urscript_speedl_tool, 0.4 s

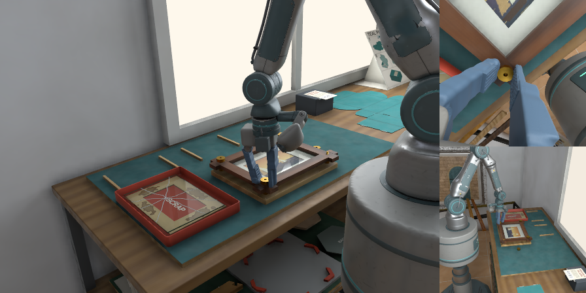R 100 486 871, 6 100 -2, 93 -6 -37, 23. Base. Camera 557, -2 40 91, 100 6 0

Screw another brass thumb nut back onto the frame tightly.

speedl(in_tool([-0.022, -0.009, -0.001, 0.00, -0.13, 2.07]), a=5)
rq_move(212)
set_base([0.000, 0.000, 0.000])
